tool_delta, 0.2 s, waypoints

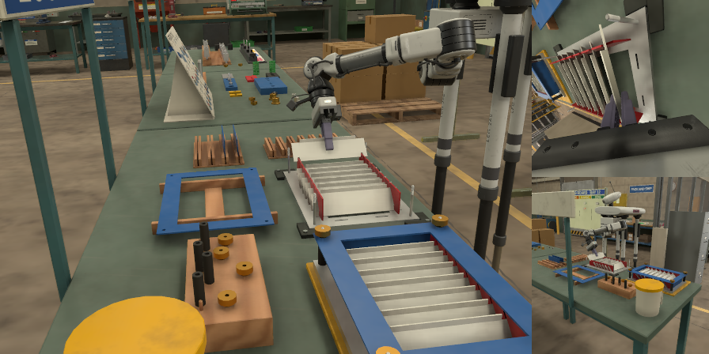R 154 404 1273, 7 82 -57, -10 58 81, 6. Base. Camera 488, -1 36 93, 100 3 0

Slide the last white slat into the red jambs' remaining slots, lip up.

R499498513500500500494 B500500500
